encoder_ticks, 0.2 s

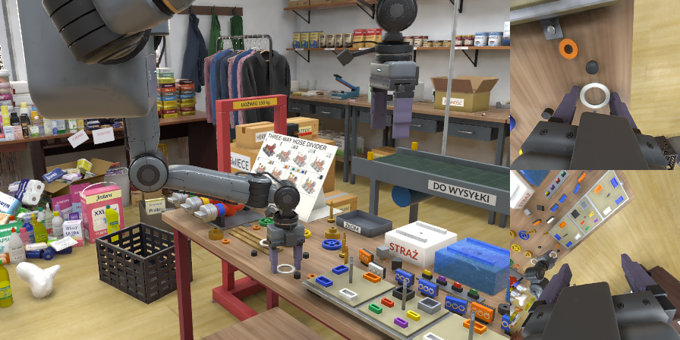R joints 115 15 -113 86 -76 26 160, 529 -78 453, 0 0 -100, 0 -100 0, 94. L joints -4 1 2 85 -6 -81 -76, 396 258 12, 0 0 -100, -99 -16 0, 59. Torso joints 657. Base. Camera 160 -923 606, 13 96 -25, 99 -13 -2
3362,2213,762,3028,1189,2340,3867,94,1998,2058,2072,3017,1975,1130,1178,59,657,0,0,2048

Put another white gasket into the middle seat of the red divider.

3362,2213,762,3028,1189,2340,3867,94,1998,2058,2072,3018,1975,1130,1178,42,657,0,0,2048
